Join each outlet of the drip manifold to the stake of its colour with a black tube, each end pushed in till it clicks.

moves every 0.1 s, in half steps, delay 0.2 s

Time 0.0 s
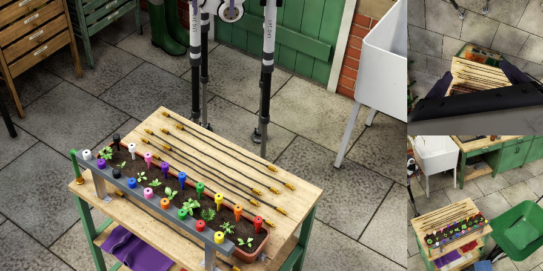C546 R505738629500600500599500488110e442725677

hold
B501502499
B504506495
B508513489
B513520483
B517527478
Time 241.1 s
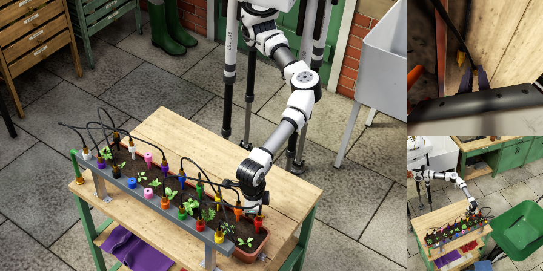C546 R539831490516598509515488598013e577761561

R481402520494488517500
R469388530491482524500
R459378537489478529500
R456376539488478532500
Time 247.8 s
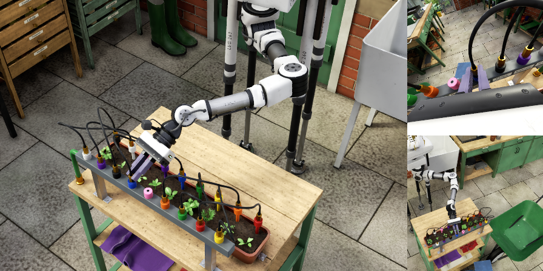C546 R445784487437548439431500572013e565752558

R502504499500500500510
hold
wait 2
R501498502
R507490508
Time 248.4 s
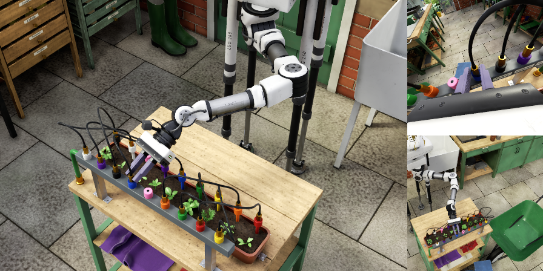C546 R445784486437548439431500572023e565753558

R514480513
R528466516502500499500e529466514
R539454517
R563440501504500495500
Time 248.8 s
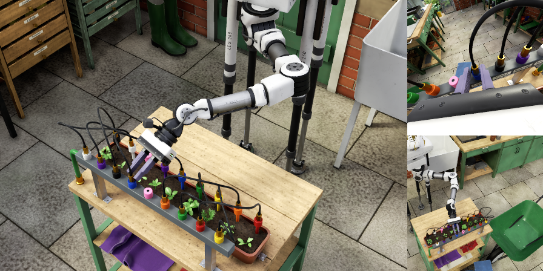C546 R447782488437548439431500572023e568750560

R581436488508500491500
R594432495514500485500
R597436516520500479500e546450536
R592444544527496475500e540468530
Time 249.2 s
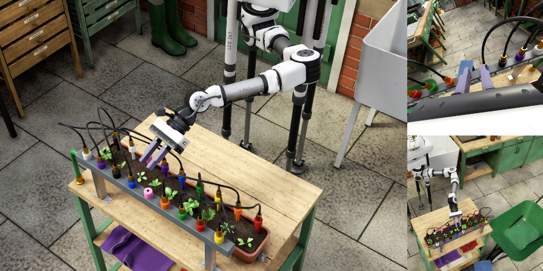C546 R461769488439553441430500572023e578738566

R583458568532492472500e528482521
R565480589537482472500e515494510
R549496606541472474500e499494503
R536510615542464476500e489496497
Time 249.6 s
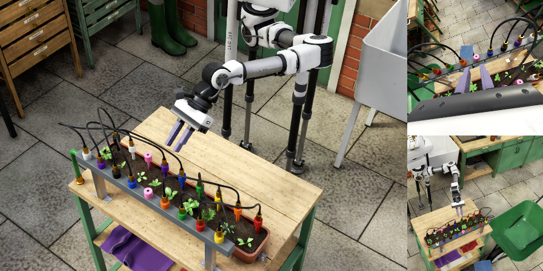C546 R478759498452573451428498569023e585733570

R526516614543460478500e480504489
R504530604543458482500e462508478
R478546594544456488500e447504475
R450562586544454493500e436506472
